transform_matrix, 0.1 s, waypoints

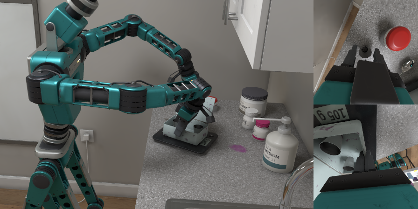R 499 -52 57, -31 14 -94, -41 -91 0, 7. L 565 326 41, 32 11 -94, 34 -94 0, 52. Camera 481 -1373 786, -5 90 -43, 100 7 3
right matrix: 0.856 -0.411 -0.312 0.499 -0.385 -0.912 0.145 -0.052 -0.344 -0.004 -0.939 0.057; gripper: 0.007
left matrix: 0.886 0.336 0.319 0.565 0.318 -0.942 0.110 0.326 0.337 0.004 -0.941 0.041; gripper: 0.052

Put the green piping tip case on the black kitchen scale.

right matrix: 0.856 -0.411 -0.313 0.499 -0.385 -0.911 0.144 -0.052 -0.344 -0.003 -0.939 0.055; gripper: 0.022
left matrix: 0.886 0.335 0.321 0.566 0.317 -0.942 0.110 0.326 0.339 0.005 -0.941 0.038; gripper: 0.012
